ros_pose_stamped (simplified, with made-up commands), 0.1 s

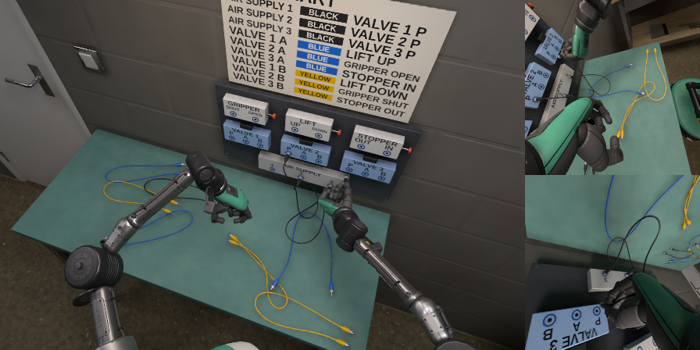R 748 -64 229, 100 -3 2, 3 59 -81, 0, tips 15 40 124, 23 57 125, 6 49 125, -10 41 60, -22 40 54. L 532 211 221, -24 21 -95, -47 83 30, 12, tips 17 -28 106, 18 -67 108, 6 -44 74, -10 -40 66, -21 -39 59. Base. Camera 102 -47 1104, 56 20 -80, 33 -94 -1
right_pose: {position: {x: 0.7484, y: -0.0639, z: 0.2287}, orientation: {x: -0.309, y: 0.628, z: -0.334, w: 0.631}}
right_gripper: {position: 0.0000}
right_thumb: {thumb_x: 0.0154, thumb_y: 0.0404, thumb_z: 0.1239}
right_index: {index_x: 0.0234, index_y: 0.0574, index_z: 0.1250}
right_middle: {middle_x: 0.0063, middle_y: 0.0489, middle_z: 0.1251}
right_ring: {ring_x: -0.0099, ring_y: 0.0412, ring_z: 0.0598}
right_little: {little_x: -0.0216, little_y: 0.0403, little_z: 0.0545}
left_pose: {position: {x: 0.5318, y: 0.2106, z: 0.2205}, orientation: {x: 0.256, y: -0.953, z: -0.132, w: 0.088}}
left_gripper: {position: 0.0125}
left_thumb: {thumb_x: 0.0171, thumb_y: -0.0277, thumb_z: 0.1064}
left_index: {index_x: 0.0176, index_y: -0.0668, index_z: 0.1076}
left_middle: {middle_x: 0.0061, middle_y: -0.0436, middle_z: 0.0743}
left_ring: {ring_x: -0.0097, ring_y: -0.0402, ring_z: 0.0661}
left_little: {little_x: -0.0215, little_y: -0.0395, little_z: 0.0592}
base: {forward: 0.0000, left: 0.0000, turn_left: 0.000}

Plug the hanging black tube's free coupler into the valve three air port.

right_pose: {position: {x: 0.7507, y: -0.0633, z: 0.2302}, orientation: {x: -0.291, y: 0.611, z: -0.353, w: 0.646}}
right_thumb: {thumb_x: 0.0155, thumb_y: 0.0432, thumb_z: 0.1228}
right_index: {index_x: 0.0231, index_y: 0.0557, index_z: 0.1244}
right_middle: {middle_x: 0.0056, middle_y: 0.0468, middle_z: 0.1238}
right_ring: {ring_x: -0.0099, ring_y: 0.0411, ring_z: 0.0598}
right_little: {little_x: -0.0213, little_y: 0.0401, little_z: 0.0543}
left_thumb: {thumb_x: 0.0170, thumb_y: -0.0271, thumb_z: 0.1063}
left_index: {index_x: 0.0181, index_y: -0.0666, index_z: 0.1077}
left_middle: {middle_x: 0.0060, middle_y: -0.0436, middle_z: 0.0744}
left_ring: {ring_x: -0.0098, ring_y: -0.0402, ring_z: 0.0659}
left_little: {little_x: -0.0210, little_y: -0.0395, little_z: 0.0593}
base: {forward: 0.0000, left: 0.0000, turn_left: -0.001}
